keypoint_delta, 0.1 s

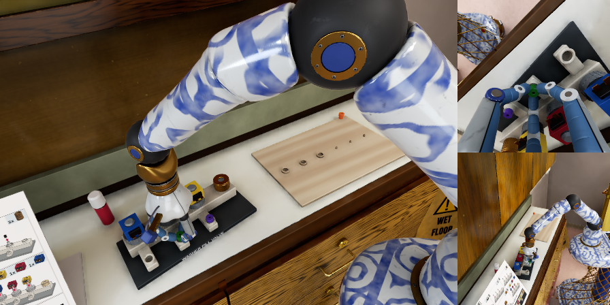R -156 508 372, -1 100 0, -75 -1 66, 13, tips 0 -15 146, 13 7 146, -12 7 146. Base. Camera 562, -6 62 78, 100 9 0

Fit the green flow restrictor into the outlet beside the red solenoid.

R499502499506499498499499504t500498500i501500500m498501500 B500500500
